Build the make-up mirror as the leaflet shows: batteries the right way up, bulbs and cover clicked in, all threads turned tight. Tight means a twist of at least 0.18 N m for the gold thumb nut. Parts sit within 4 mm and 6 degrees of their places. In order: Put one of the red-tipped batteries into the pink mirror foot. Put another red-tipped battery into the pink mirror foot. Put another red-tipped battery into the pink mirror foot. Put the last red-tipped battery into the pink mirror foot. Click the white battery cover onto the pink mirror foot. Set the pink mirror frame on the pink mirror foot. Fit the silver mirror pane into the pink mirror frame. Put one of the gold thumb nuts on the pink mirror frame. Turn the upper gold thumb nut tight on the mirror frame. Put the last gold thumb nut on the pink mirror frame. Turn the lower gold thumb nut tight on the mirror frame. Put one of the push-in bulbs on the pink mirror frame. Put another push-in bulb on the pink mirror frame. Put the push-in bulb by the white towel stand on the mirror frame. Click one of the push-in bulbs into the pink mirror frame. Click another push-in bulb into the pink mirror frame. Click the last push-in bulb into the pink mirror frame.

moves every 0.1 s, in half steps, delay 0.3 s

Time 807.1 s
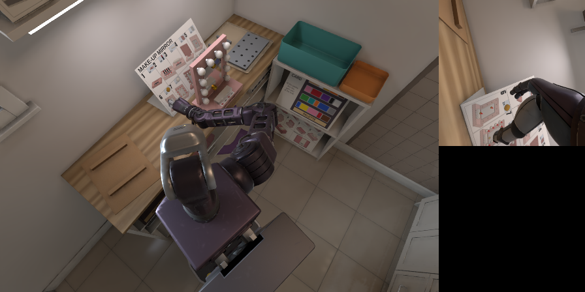C564 R443720411485564575411458519072t513497604i520582606m505582605r492534556l482533550e532679361

R572524482527526462500e514538451
R562516483521522468500e514530457
R549512484516518475500e511522465
R535508489509514483500e506514476
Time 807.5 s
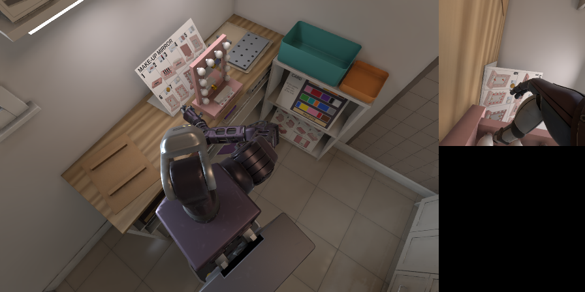C564 R460727409519539590406480528072t513497604i520582606m505582605r492534556l482533550e535689349

R517504493505508490500e503508488
R504500496e500502496
Re500500498
hold
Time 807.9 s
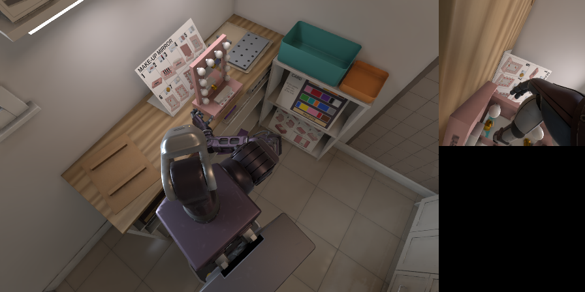C564 R470729406535526590408493538072t513497604i520582606m505582605r492534556l482533550e537693344

hold
R485500515
R469500534
R456502547500500498500
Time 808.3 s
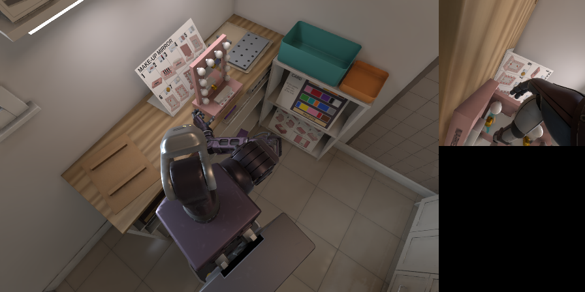C564 R470729406535525590408493538072t513497604i520582606m505582605r492534556l482533550e537693344

R454502548
R461502541500498500500
R471500530
R485498515
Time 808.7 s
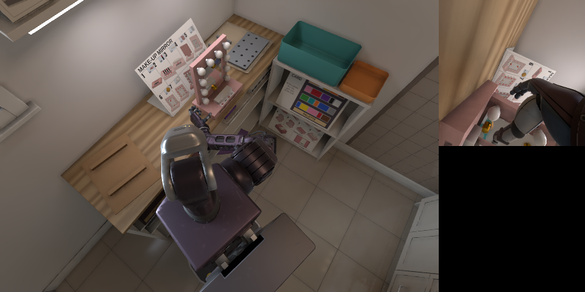C564 R464729413536525590408494538072t513497604i520582606m505582605r492534556l482533550e528694347

R494498503
hold
hold
R509502511
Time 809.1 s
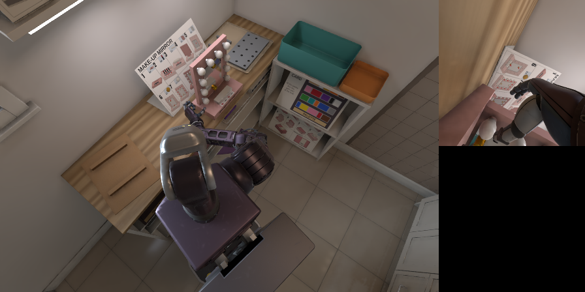C564 R459729419535525590408494537072t513497604i520582606m505582605r492534556l482533550e523694348

R518508526
R525510536
R529512539500502500500t500507500i500495500m500494500
R525510532i500489500m500489500
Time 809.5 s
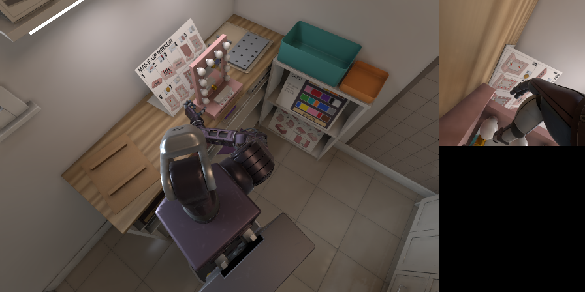C564 R461730422535525590407494537072t513497604i520582606m505582605r492534556l482533550e524693349

R516506521t500507500
R507502511t500506500i500496500
Rt501514500r500500499
Rt502530497i499489500m500489498r500500498l500500498
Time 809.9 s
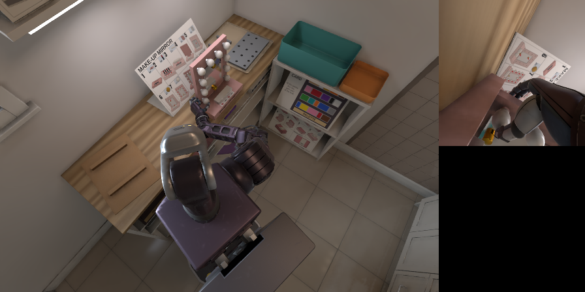C564 R465732429535525590408493538059t512503604i520574605m505574605r492534556l482533550e524692351

Rt504544489i498480498m500481495r500500497
Rt504543488i498479498m500479495l501500498
Ri498478497m500478495r500500498l501500498
Rt504536491i499480498m500481496r500500498
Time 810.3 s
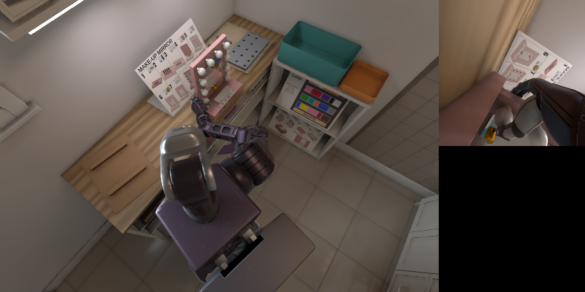C564 R466733429536525590408494538055t512506604i520574605m505574605r492534554l482533548e524692351

Rt501501500i500496500m500496500r500501503l500500501
Rr500501503
R500500500t501497500i500501500m500501500
Rt502491500i500508500m500508500r500500501l500500501
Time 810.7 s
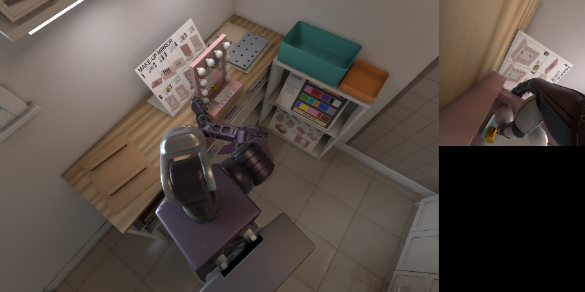C564 R466732429536525590408494539055t512506604i520574605m506574605r492534552l482533547e523692351

Rt502491500i500510500m500510500l500500501
Rt501494500i500507500m500507500l500500501
Rt499499500i500501500m500502500l500500501
Rt499502500
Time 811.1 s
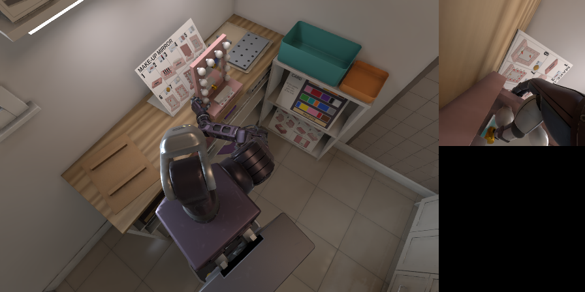C564 R466733430536525590408494538071t513497604i520581606m506580605r492534555l482533549e524692351

R498498498m500499500
Rt500501500
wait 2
R500496498
R500478498
R498456498e523482516
R498438498
